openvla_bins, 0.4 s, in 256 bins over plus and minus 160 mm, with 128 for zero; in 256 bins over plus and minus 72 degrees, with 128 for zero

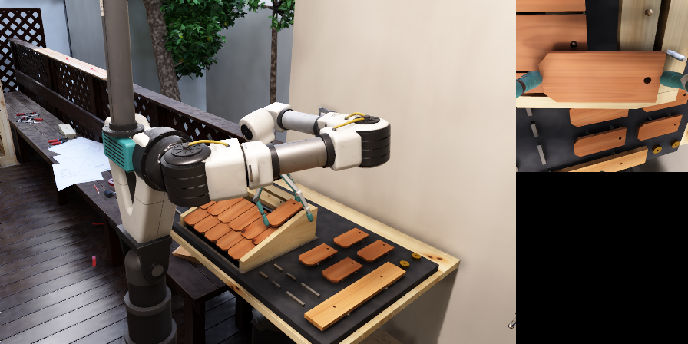R 99 124 1282, 36 87 35, 92 -38 -1, 148, tips 0 -78 199, 66 38 200, -75 43 199. Base. Camera 764, 3 -92 -39

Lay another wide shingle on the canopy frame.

129 131 129 128 128 128 194 128 128 128 128 128 128 128 128 128 128 128 128
